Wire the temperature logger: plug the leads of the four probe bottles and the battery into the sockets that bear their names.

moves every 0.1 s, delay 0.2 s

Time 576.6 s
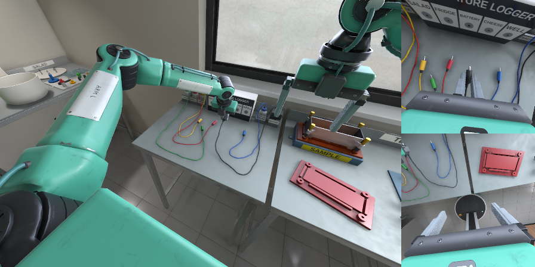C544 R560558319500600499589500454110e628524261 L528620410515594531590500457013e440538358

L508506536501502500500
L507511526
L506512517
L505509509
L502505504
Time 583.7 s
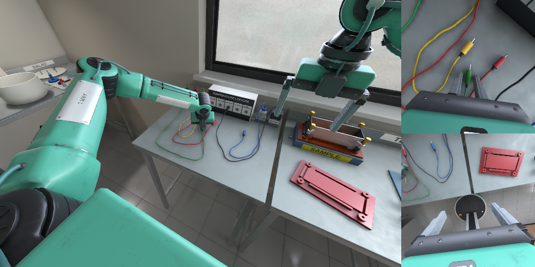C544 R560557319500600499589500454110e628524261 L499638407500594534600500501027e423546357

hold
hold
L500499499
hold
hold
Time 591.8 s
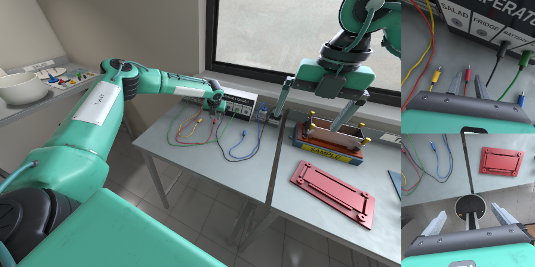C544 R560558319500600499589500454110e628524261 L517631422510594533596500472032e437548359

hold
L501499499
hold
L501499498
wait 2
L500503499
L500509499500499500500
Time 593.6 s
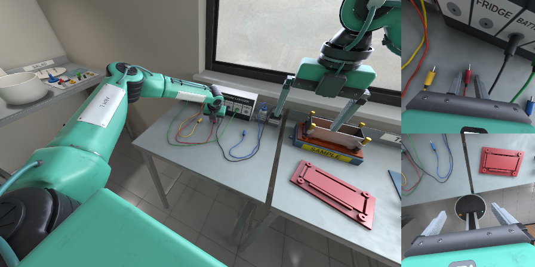C544 R560557319500600499589500454110e628524261 L517638422509594533596500473020e439551359

hold
hold
L500492499
L500483499501502500500
L502470499501503500500
L505462498500504500500
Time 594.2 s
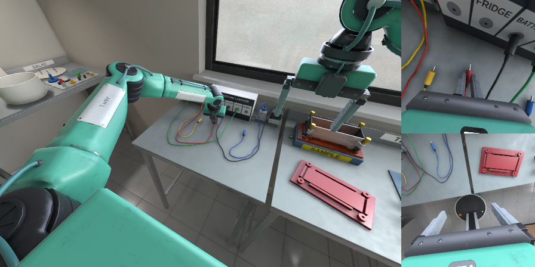C544 R560557319500600499589500454110e628524261 L517637422509594533596500473013e439550359

L515463494500505500500e508484499
L526468492500505500500
L538479489500505501500
L546489488500505501500
L551496486500506500500e544504499
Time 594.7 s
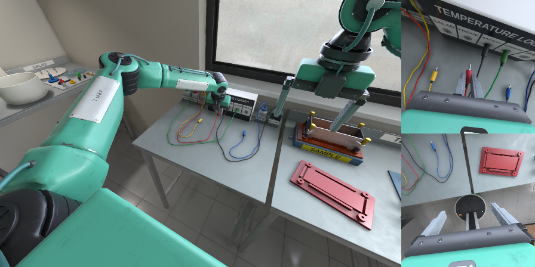C544 R560558319500600499589500454110e628524261 L524621421512594532594500466013e440543359

L550498487500506499500e544504497
L542501491501505499500
L533505496501503500500
L523511503500502500500
L515513507
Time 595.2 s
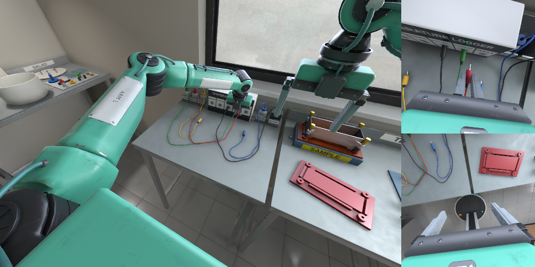C544 R560558319500600499589500454110e628524261 L548619415515594531590500456013e460544358

L507511507
L503505504
hold
hold
hold
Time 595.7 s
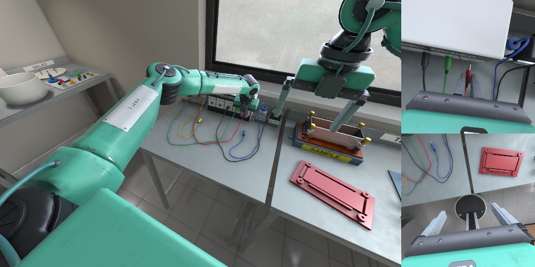C544 R560558319500600499589500454110e628524261 L556624418515594530589500455013e469550356

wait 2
L499499499
hold
L498499499
hold
L499499499
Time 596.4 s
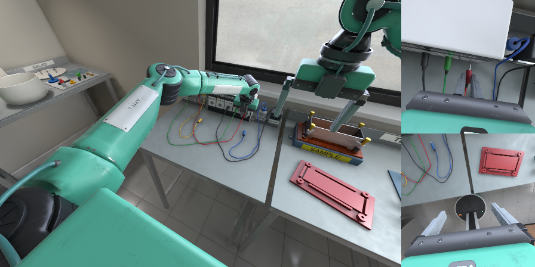C544 R560558319500600499589500454110e628524261 L556624418515594530589500455013e469550356

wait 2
L500499500
L501499501
L502499503
L503499503
L502499503
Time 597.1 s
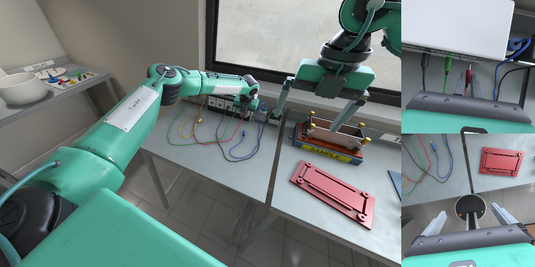C544 R560558319500600499589500454110e628524261 L556625419515594530589500455013e470551356

L502499504
L502499504
L502499504
L502499505
L503499506
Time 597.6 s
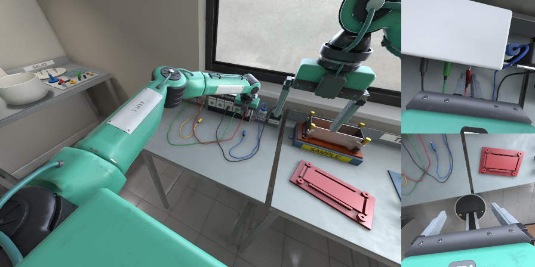C544 R560558319500600500589500454110e628524261 L558625421515594530589500455013e473553355

L503499506
L503499507
L504499509
L505499510
L504499508
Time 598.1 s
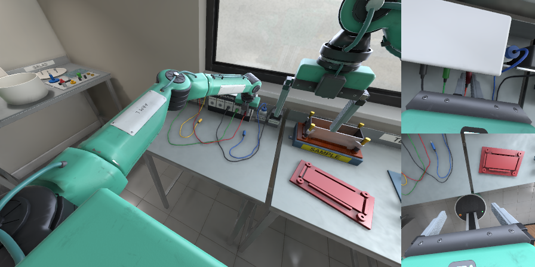C544 R560558319500600500589500454110e628524262 L559624423514595529589500455013e477555355

hold
hold
L501499503
L499499499
L499499498
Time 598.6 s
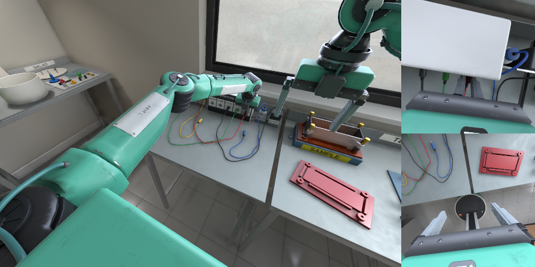C544 R560558319500600500589500454110e629524262 L559625425514595528589501455013e479556355

L499499498
hold
hold
hold
hold
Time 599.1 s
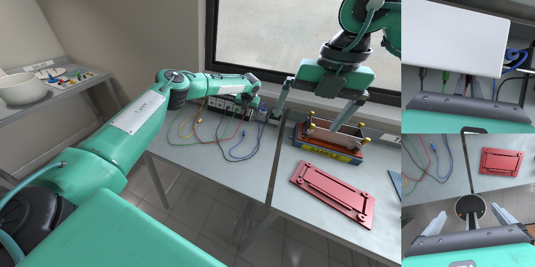C544 R560558319500600499589500454110e628524261 L559624423515594530589500455013e475554355

L499499498500500500519
hold
hold
hold
L499495498e503498498
L498488496e500492499
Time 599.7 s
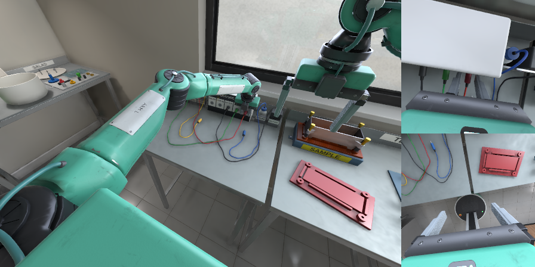C544 R560558319500600499589500454110e628524261 L558625423515594530589500455032e475554355

L494482494
L489480493
L479484495
L466490499500501500500
L454496503e457493506
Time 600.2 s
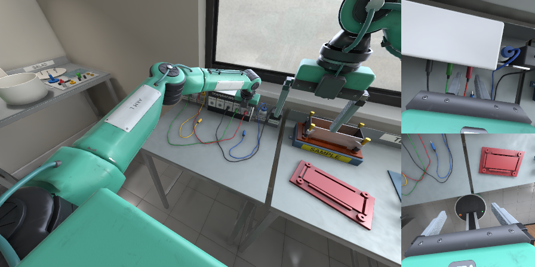C544 R560558319500600500589500454110e628524261 L556619421515594530589500455032e471549356

L448499504500501500500e453493504
R499499499 L445500503500502500500e452496503
L445501503e454499501
L446502504500501500500e454501498
L447503504500501500500e456503496
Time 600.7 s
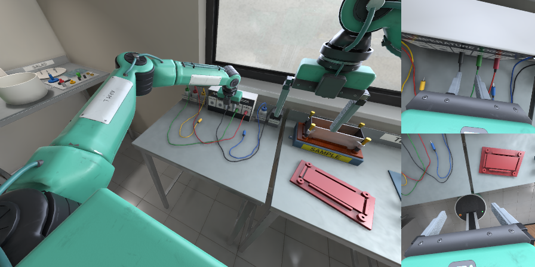C544 R560558319500600499589500454110e628524261 L533617422516594531588500453032e447543359

L448510503500502500500e460508496
L454519503e468511496
L463524502e477514497
L475523501500501500500e486513498
L486518500e494509499
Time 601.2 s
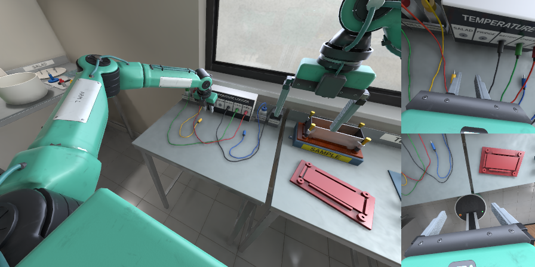C544 R560557319500600499589500454110e628524261 L506622425517594530587500451032e423545357

L493510499
L497503499
L499500498
hold
hold
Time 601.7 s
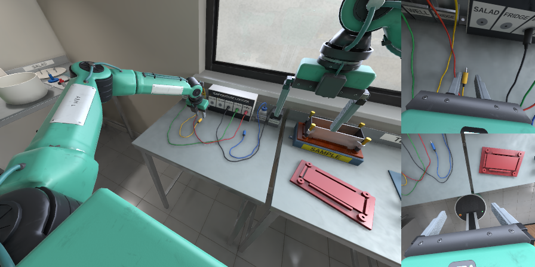C544 R560557319500600499589500454110e628524261 L498630425518594530586500450032e418549356

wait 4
L502498499
hold
L501498498
hold
hold
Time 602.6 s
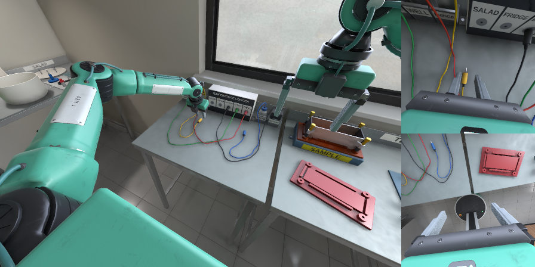C544 R560557319500600499589500454110e628524261 L498630425518594530586500450032e418549356

L500503498
L500509498
L500514498
L500515498500499501500
L499513497
L497508496500500500500
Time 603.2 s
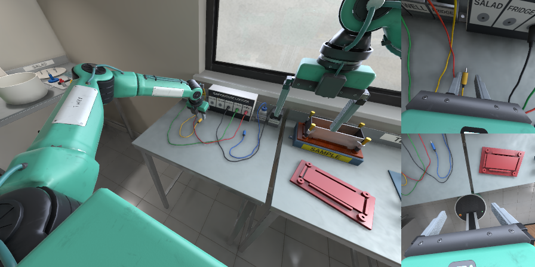C544 R560557319500600499589500454110e628524261 L498634425518594530587500450032e419550356

L494504496
L494501496
L497499497
hold
hold
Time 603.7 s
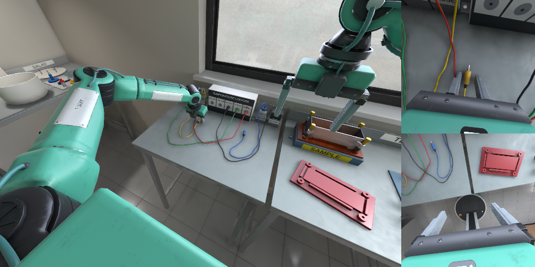C544 R560557319500600499589500454110e628524261 L496638424517594530587500450032e418552356

L500499499500500500468
hold
hold
L500498498
hold
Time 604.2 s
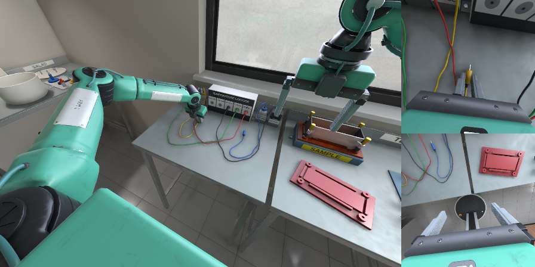C544 R560557319500600499589500454110e628524261 L496638424517594530587500450013e417553356

hold
hold
L500492499
L501484499
L502472499500499500500e502488500
L504464500e504483500
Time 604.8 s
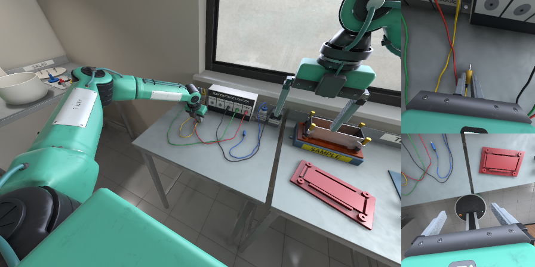C544 R560557319500600499589500454110e628524261 L495637424517594530587500450013e417552355

L512462502500498500500
L522466505
L534477509500498500500
L541489512
L542499514501499500500
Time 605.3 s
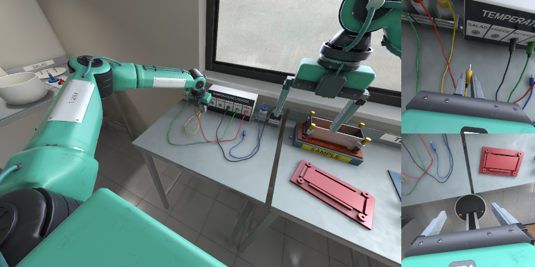C544 R560557319500600499589500454110e628524261 L502620426516594530588500453013e420545356

L536505516501499500500e547508506
L524510514501499500500e538511504
L514512512
L506509507
L503504503
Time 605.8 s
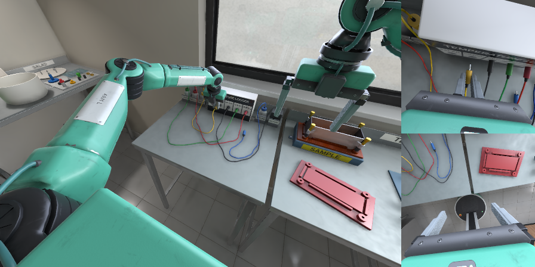C544 R560558319500600499589500454110e628524261 L519622434515594530589500455013e441547359

L501501500
hold
hold
hold
hold
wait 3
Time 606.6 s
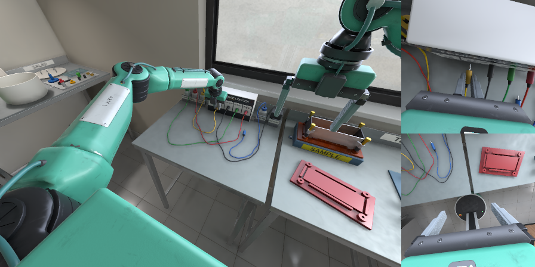C544 R560557319500600499589500454110e628524261 L521624436516594531589500454013e444550359

L499499499
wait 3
L501498499
L503499501
L504499502
L503499503
L502498504
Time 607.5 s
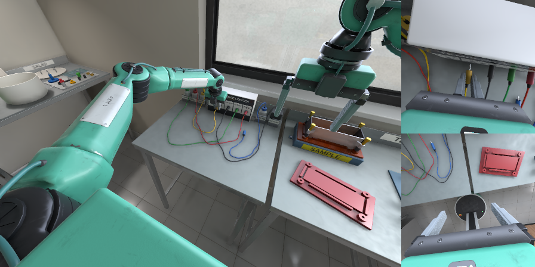C544 R560557319500600499589500454110e628524261 L521624437516594531589500454013e445551359

L502498503
L503498503
L503498504
L503499505
L503499506
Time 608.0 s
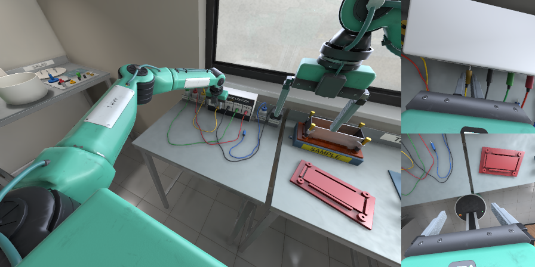C544 R560557319500600499589500454110e628524261 L523624439516594530589500454013e448552359

L503499506
L503499507
L504499508
L504499509
L504499508
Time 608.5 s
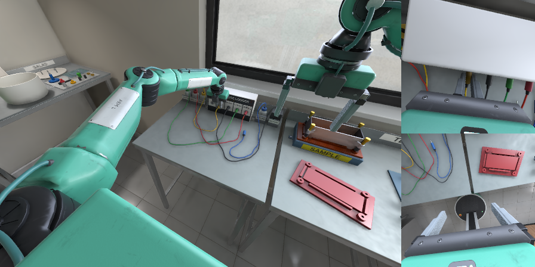C544 R560557319500600500589500454110e628524262 L524624441515594529589500454013e452554360

hold
hold
hold
L501499503
L499499498
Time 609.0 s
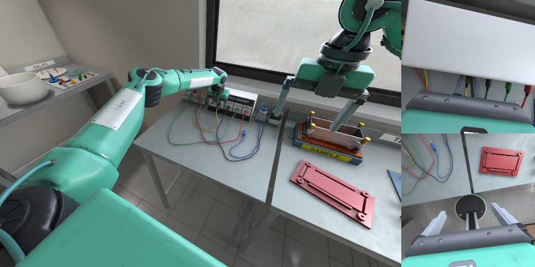C544 R560557319500600500589500454110e629524262 L524624442514595529589500454013e455555360

L498499497
hold
hold
hold
L500499498500500500519
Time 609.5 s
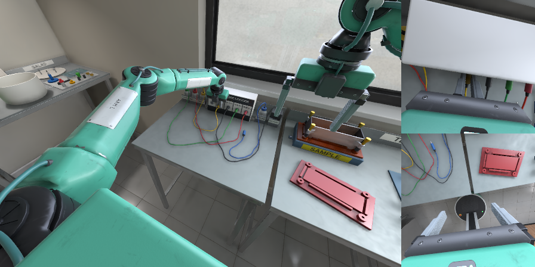C544 R560558319500600499589500454110e628524261 L523624441516594531589500455013e450553359

hold
hold
hold
L500497498
L499492496
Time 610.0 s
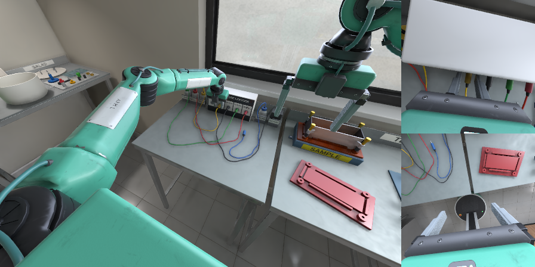C544 R560557319500600499589500454110e628524261 L524625441516594531589500455032e451553359

L498486494e499492500
L498481491e497488500
L501480487e497488500
L510486478500498500500e501490500
L521493470e506491499
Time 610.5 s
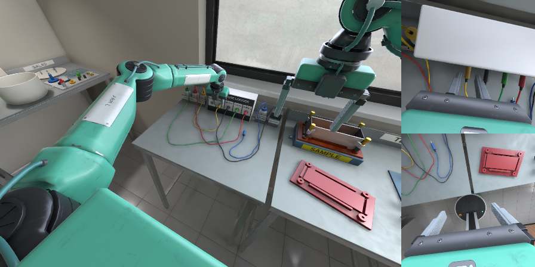C544 R560558319500600499589500454110e628524261 L523619438516594531589500455032e448550359

L528498464500497500500e512492499
L532499460500497500500e517493499
L533500459499497501500e521495498
L532501459499497500500e522495498
L532503459500496500500
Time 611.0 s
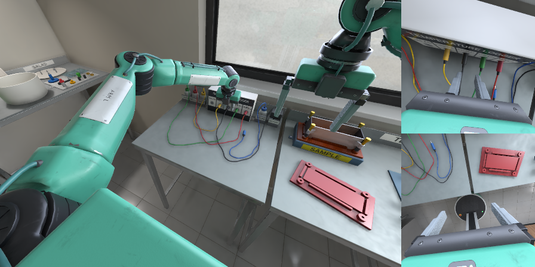C544 R560558319500600499589500454110e628524261 L536617421514594532591500459032e450543358

L531507460500496500500
L529515463499497500500
L524522470499497500500
L517524478e521510497
L510519486500499500500
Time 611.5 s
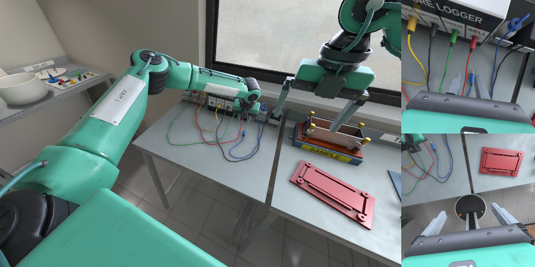C544 R560558319500600499589500454110e628524261 L553622402512594532594500465032e461542357

L504512491500499500500
L502506495
hold
hold
hold
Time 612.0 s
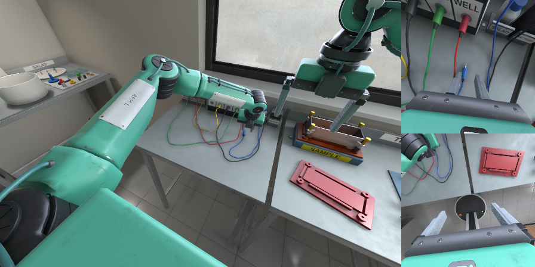C544 R560557319500600499589500454110e628524261 L557630396511594532594500467032e467545356

L499499499
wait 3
L499504500
L499509501501499500500
L497510502
L494508503
L493509502
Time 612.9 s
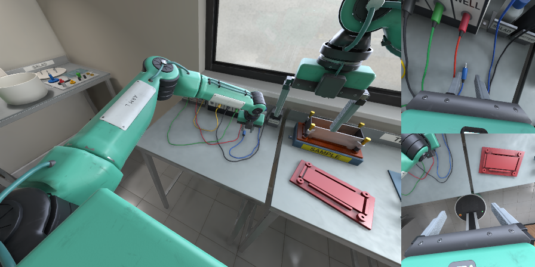C544 R560557319500600499589500454110e628524261 L557632397511594532595500467032e468546356

L495509500
L497508500
L499506500
L500504499
hold
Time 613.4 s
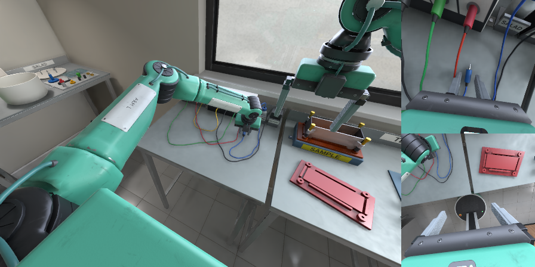C544 R560558319500600499589500454110e628524261 L555637398511594533595500468032e467549357

hold
L499498499500500500468
hold
L499499499
hold
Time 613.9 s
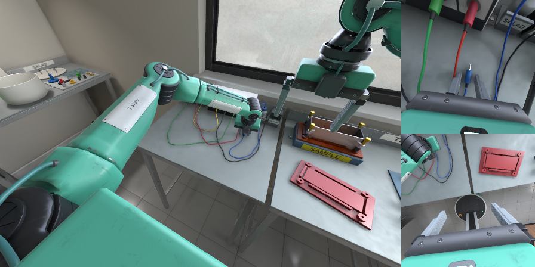C544 R560558319500600499589500454110e628524261 L555638398511594533595500468029e467550357

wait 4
L499500499
hold
hold
L499493499
L499484500500501500500e499491499
L498471501
L496463502500502500500
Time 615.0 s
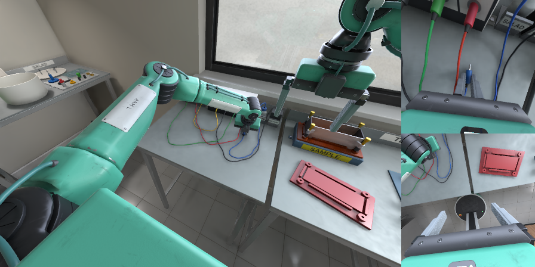C544 R560558319500600499589500454110e628524261 L554637398511594533595500468013e466550357

L488463508500502500500
L480468516500502500500
L470480524500503500500e475492502
L464490530500503500500e474500503
L460496532500502499500e470505503
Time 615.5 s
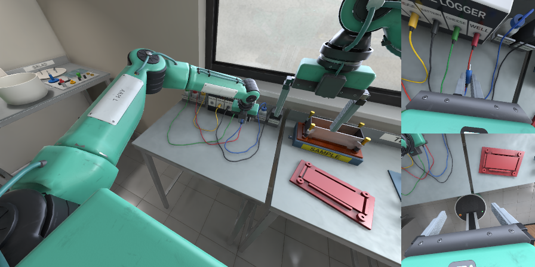C544 R560557319500600500589500454110e628524261 L548620403512594532593500464013e459541357

L458498533500502500500e472507502
L459498532500503500500e475506501
L460498532501503500500
L459497533501503500500
L460499532500503500500
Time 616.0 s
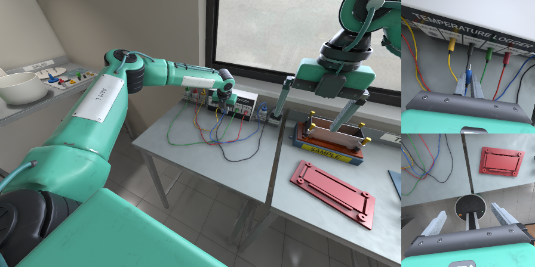C544 R560558319500600499589500454110e628524261 L527619421514594531591500459013e443542358

L464502532500502500500e490510500
L472506530501502500500
L486510523
L497513517
L502510510
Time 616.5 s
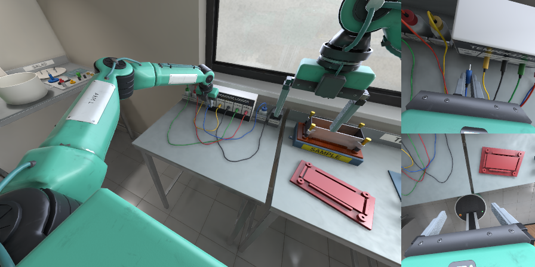C544 R560558319500600499589500454110e628524261 L509621438516594530589499455013e434547358

L502505504
L501501500
hold
hold
L501498498
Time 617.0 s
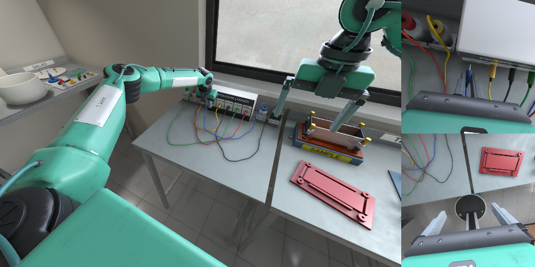C544 R560558319500600499589500454110e628524261 L509625442516594531589500455013e438551359

hold
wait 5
L501498498
hold
hold
L500498499
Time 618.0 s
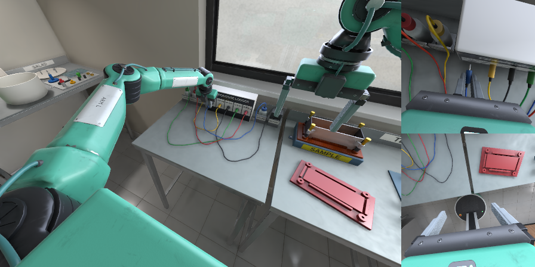C544 R560558319500600499589500454110e628524261 L509625442516594531589500455013e438551359

hold
L501498500
L503498502
L503498503
L503498503
L503498503500500500500
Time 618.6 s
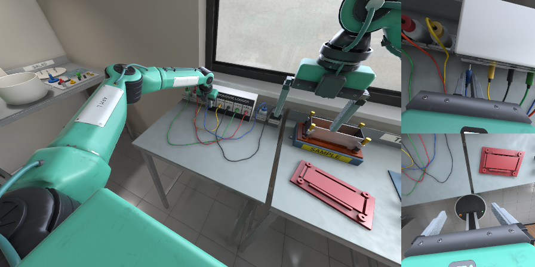C544 R560558319500600499589500454110e628524261 L510624443516594531589500455013e439552359

L503498503
L502498504
L503498505
L503498506
L503498506
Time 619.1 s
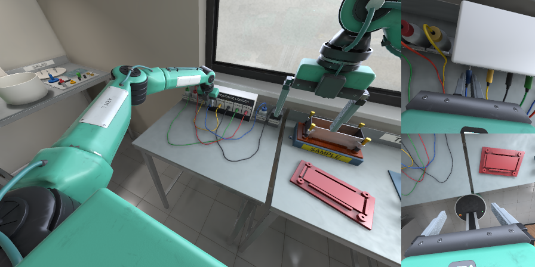C544 R560558319500600499589500454110e628524261 L511624445515594530589500455013e443553360

L503498507
L504499509
L505499510
L505499510
L504499508
